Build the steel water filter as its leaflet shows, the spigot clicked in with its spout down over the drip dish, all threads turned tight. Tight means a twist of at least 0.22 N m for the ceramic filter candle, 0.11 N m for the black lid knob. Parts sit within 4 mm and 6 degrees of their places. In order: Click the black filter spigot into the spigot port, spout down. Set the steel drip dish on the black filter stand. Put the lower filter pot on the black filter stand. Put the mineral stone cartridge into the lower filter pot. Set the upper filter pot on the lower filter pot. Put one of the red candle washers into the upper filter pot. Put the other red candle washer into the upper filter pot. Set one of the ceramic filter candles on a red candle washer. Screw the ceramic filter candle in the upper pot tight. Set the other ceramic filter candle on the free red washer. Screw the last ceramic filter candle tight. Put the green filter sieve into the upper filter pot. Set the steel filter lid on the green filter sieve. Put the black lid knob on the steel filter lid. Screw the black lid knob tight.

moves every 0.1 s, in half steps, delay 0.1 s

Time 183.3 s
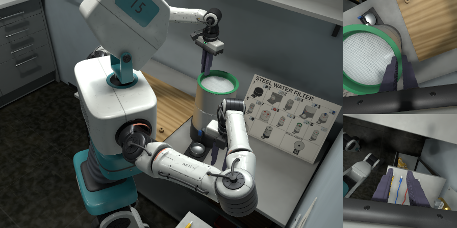C541 R552713424500600500584500445033e543644350 L548696545501600500439500579011e478641569

L500504500
hold
hold
L500500500
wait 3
L500500500500500500513
hold
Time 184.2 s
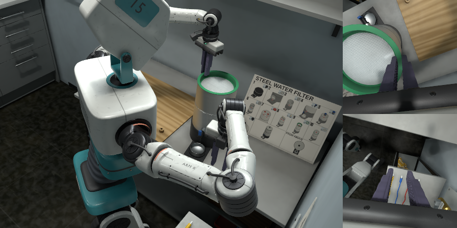C541 R552713424500600500584500445033e543644350 L548696545501600500439501579011e478641570

hold
hold
hold
hold
L498478502
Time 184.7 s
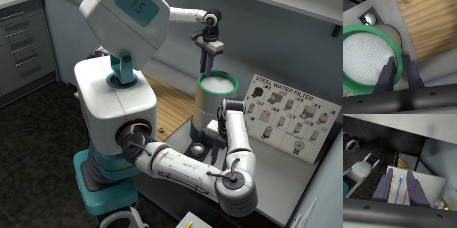C541 R552713424500600500584500446033e543644350 L548696545501600500439501579024e478641570

L492458507500496500500
L477454520500490500500
L460466536500484500500
L442492551500478500500
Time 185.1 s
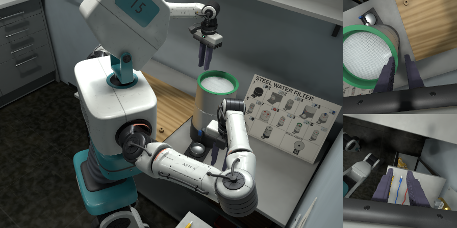C541 R552713424500600500584500445033e543644350 L545688548501600500435501576024e476639570

L430520559500472500500
L424536561500470502500
L422544559500472502500e417528536
L422550557500472502500e414528529
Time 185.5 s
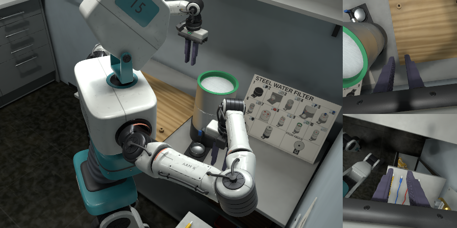C541 R552713424500600500584500446033e543644350 L529693561501600500420501560024e460642578

L421550555500470500500
L419550552500470500500
L417550552500470502500
L418550550500470502500
